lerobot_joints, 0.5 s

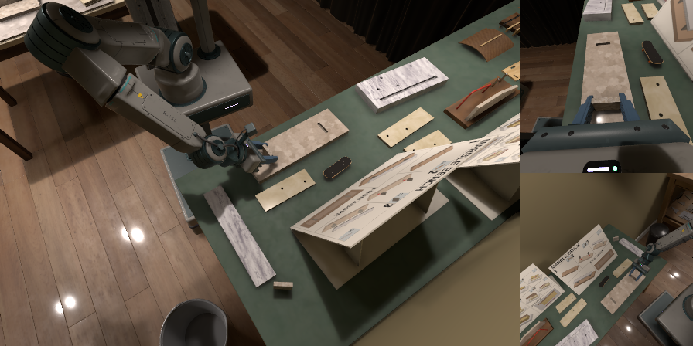R joints -132 -47 -125 126 -156 -33 -120, 440 146 49, -9 76 -64, 99 12 0, 45. Torso joints 497. Base. Camera 876 -66 789, -45 19 -87, 43 90 -3
{"j1.pos": -132.3, "j2.pos": -46.6, "j3.pos": -125.5, "j4.pos": 125.9, "j5.pos": -155.5, "j6.pos": -33.1, "j7.pos": -119.8, "grip.pos": 41, "t1.pos": 496.5, "forward.pos": 0.0, "left.pos": 0.0, "turn_left.pos": 0.0}

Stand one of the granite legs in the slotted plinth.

{"j1.pos": -132.9, "j2.pos": -48.0, "j3.pos": -126.3, "j4.pos": 125.9, "j5.pos": -156.1, "j6.pos": -32.0, "j7.pos": -120.3, "grip.pos": 32, "t1.pos": 496.6, "forward.pos": 0.0, "left.pos": 0.0, "turn_left.pos": 0.0}
